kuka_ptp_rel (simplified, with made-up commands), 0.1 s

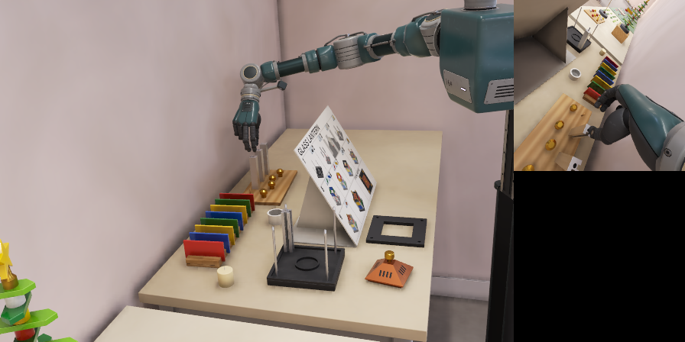R joints 65 60 -71 55 119 -74 -85, 568 -406 171, 0 0 -100, 35 94 0, 38, tips 14 20 125, 24 73 125, 6 73 125, -10 40 66, -22 39 60. Torso joints 815. Base. Camera 676 1216 714, -6 -93 -36, -99 10 -9

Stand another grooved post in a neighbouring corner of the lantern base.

PTP_REL {A1 -0.14, A2 -0.56, A3 0.25, A4 -1.94, A5 0.05, A6 -0.52, A7 -1.09}
GRIP(38.1)
